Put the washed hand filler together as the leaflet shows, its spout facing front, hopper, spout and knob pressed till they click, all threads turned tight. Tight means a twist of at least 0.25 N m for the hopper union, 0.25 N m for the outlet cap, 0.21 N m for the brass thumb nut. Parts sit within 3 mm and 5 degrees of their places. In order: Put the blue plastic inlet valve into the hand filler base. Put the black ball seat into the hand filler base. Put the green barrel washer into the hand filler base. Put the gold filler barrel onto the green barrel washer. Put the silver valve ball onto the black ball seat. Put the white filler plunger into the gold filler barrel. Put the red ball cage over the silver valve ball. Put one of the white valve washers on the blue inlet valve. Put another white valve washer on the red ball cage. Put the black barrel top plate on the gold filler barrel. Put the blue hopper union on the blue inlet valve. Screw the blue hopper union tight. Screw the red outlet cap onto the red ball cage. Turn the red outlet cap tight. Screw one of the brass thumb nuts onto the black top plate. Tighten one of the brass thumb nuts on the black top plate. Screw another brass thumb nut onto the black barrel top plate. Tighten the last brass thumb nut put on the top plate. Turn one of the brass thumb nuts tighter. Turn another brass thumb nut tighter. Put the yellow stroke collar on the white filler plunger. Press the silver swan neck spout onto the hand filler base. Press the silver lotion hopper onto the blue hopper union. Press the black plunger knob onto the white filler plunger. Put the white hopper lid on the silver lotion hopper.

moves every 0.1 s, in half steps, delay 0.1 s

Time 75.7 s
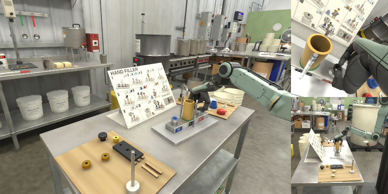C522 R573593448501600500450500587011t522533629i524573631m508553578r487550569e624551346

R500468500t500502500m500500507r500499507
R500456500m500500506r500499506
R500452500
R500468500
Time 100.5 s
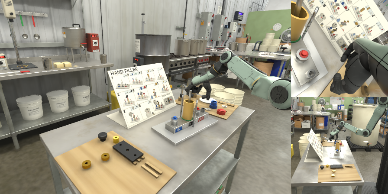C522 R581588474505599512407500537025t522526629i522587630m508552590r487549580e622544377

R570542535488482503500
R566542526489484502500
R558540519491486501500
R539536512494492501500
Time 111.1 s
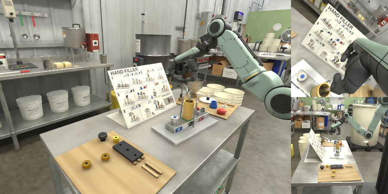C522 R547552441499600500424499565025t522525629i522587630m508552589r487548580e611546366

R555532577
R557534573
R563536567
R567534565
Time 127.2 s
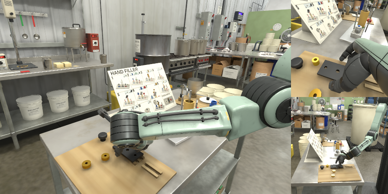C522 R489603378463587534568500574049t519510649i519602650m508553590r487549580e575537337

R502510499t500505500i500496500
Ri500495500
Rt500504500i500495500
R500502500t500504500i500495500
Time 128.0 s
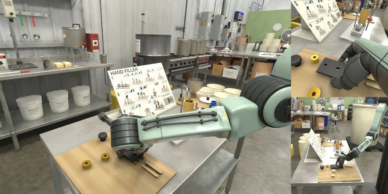C522 R489606378463587534568500574034t520520649i520592651m508553590r487549580e575537337

Rt500509499i501490499m500500497r500500497
Rt501515497i502484497m500499496r500500496
Rt501518497i502482496
Rt501519497i502481496m500500496r500500497
R500498500m500500496r500500497
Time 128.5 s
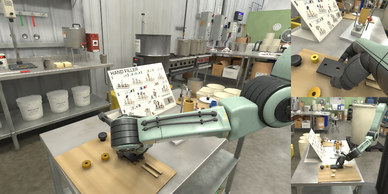C522 R489606377463587534568500574031t520521648i520590650m508552586r487549576e575537337

R501484502m500500496r500500497
R503464505m500500496r500500497
R509446515m500500496r500501497
R515436529500502500500
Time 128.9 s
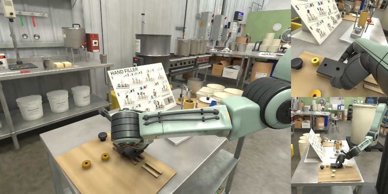C522 R489600378463587533568500574031t520521649i520590650m508552580r487549572e576538337

R528438546500504500500m500501497r500501497
R538442561
R547446567502504499500
R550448568m500501499r499501498
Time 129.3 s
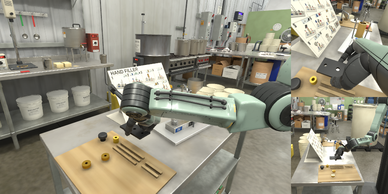C522 R495588387463587533569501573032t520521649i520590650m508553577r487550569e583541341

R553448566503504501500
R554448563503506501500
R555448561500506500500
R559448560502506499500
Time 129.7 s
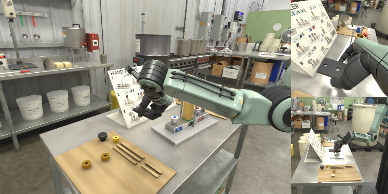C522 R508575404464587535571501570032t520521649i520590650m508554576r486551567e591544345

R561448557
R564448553502504499500
R567448551500506500500
R568450548502506499500
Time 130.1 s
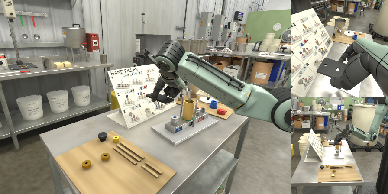C522 R522564416466587536573501568032t520521649i520590650m508554576r486551567e598546348

R569448545502506499500
R571448542
R575450540502504499500
R577456536502506499500
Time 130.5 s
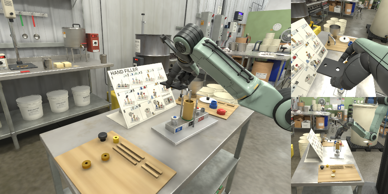C522 R537552426466587537575501566032t520521649i520590650m508554576r486551567e603547351

R582474533502506499500
R583496530502506499500
R563526521502506499500
R534550510
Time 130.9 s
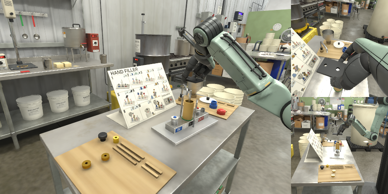C522 R555548433468587538578501563032t520521649i520590650m508554576r486551567e610549351

R513552502
R502542499
R499522498
R500506500
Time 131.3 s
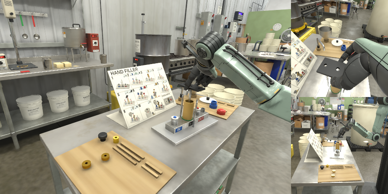C522 R558559434469587539578500562032t520521649i520590650m508554576r486551567e617550347

hold
hold
R499500498
R499504498
R499508498498500501500
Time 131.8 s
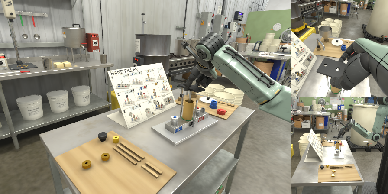C522 R558559434469587539578500562032t520521649i520590650m508554576r486551567e617550346

R500510500
R502510499
R502510499
R500510500
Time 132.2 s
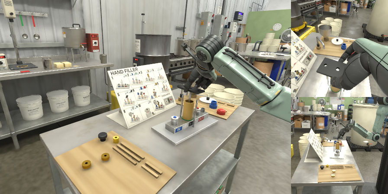C522 R558561434468587538578501562032t520521649i520590650m508554576r486551567e618550346

R500510500
R500510500
R500508500
R500508500
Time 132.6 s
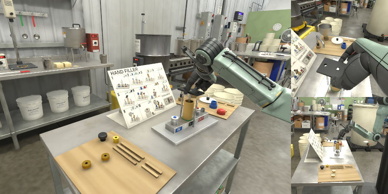C522 R558563434468587538578501562032t520521649i520590650m508554576r486551567e619550345

R502510499
R502510499
R500510500
R500510500
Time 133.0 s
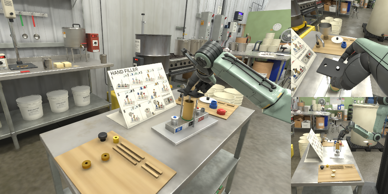C522 R558565434468587538578501562032t520521649i520590650m508554576r486551567e620551345

R500510500
R500508500
R500504500
hold
